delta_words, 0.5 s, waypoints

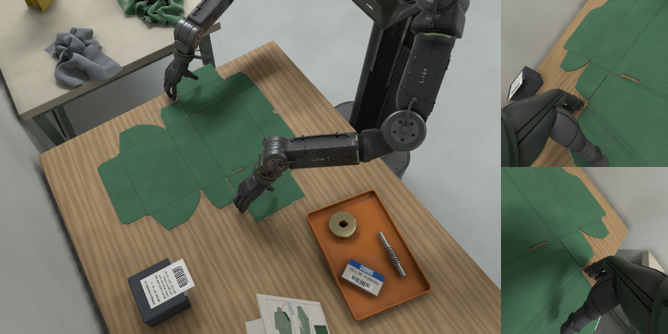R -281 1070 917, 10 98 16, -76 18 -63, 81, tips 13 -10 103, 18 89 104, 3 90 105, -11 90 102, -24 88 86. L -49 1071 512, 18 98 1, 93 -18 33, 81, tips 13 10 103, 18 -89 104, 3 -90 105, -11 -90 102, -24 -88 86. Base. Camera 1872, -5 87 49, 100 6 0

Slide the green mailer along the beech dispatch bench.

R down 3 tipaway 0t500500500 L down 3 tipaway 0 B499499499
